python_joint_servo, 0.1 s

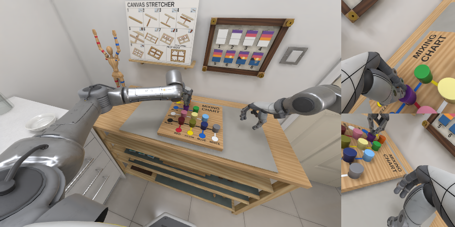R joints 65 72 -61 99 -95 51 -172, 630 -224 116, 2 1 -100, 82 57 3, 50, tips 13 18 134, 26 84 135, 7 84 135, -11 43 71. L joints 67 47 -66 102 50 -64 53, 732 108 82, 3 -2 -100, -94 35 -3, 0, tips 18 -46 134, 26 -55 136, 7 -53 134, -11 -46 61. Torso joints 626. Base. Camera 132 24 532, 71 22 -67, 30 -95 0
right.servo_j([1.135, 1.250, -1.059, 1.735, -1.656, 0.892, -3.000])
right.gripper.move(0.050)
right.move_thumb(0.013, 0.018, 0.134)
right.move_index(0.026, 0.084, 0.135)
right.move_middle(0.007, 0.084, 0.135)
right.move_ring(-0.011, 0.043, 0.071)
left.servo_j([1.167, 0.822, -1.143, 1.773, 0.865, -1.110, 0.923])
left.gripper.move(0.000)
left.move_thumb(0.018, -0.046, 0.134)
left.move_index(0.026, -0.055, 0.136)
left.move_middle(0.007, -0.053, 0.134)
left.move_ring(-0.011, -0.046, 0.061)
torso.move(0.626)
base.move(0.000, 0.000, 0.000)

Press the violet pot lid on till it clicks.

right.servo_j([1.137, 1.247, -1.059, 1.730, -1.654, 0.894, -3.003])
right.move_index(0.026, 0.085, 0.135)
right.move_ring(-0.011, 0.044, 0.071)
left.servo_j([1.164, 0.818, -1.149, 1.767, 0.865, -1.112, 0.922])
left.move_thumb(0.018, -0.054, 0.131)
left.move_index(0.024, -0.049, 0.134)
left.move_middle(0.006, -0.050, 0.132)
torso.move(0.625)
